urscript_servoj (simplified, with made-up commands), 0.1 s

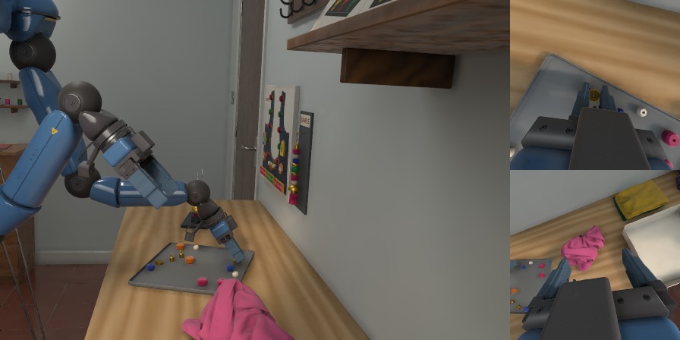R joints 3 10 138 2 -103 -1, 536 -230 315, 70 0 -71, 0 -100 0, 94. L joints 3 15 78 -5 -59 9, 653 266 31, 56 11 -82, 19 -98 0, 21. Torso joints 711. Camera 720 -1113 515, -2 99 -16, 100 3 5
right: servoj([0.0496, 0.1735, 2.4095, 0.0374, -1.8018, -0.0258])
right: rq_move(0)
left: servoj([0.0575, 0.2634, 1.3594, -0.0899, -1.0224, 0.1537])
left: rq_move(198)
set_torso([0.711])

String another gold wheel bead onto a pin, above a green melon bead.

right: servoj([0.0490, 0.1732, 2.4110, 0.0368, -1.8025, -0.0256])
left: servoj([0.0798, 0.2516, 1.4723, -0.0708, -1.1222, 0.1194])
left: rq_move(255)
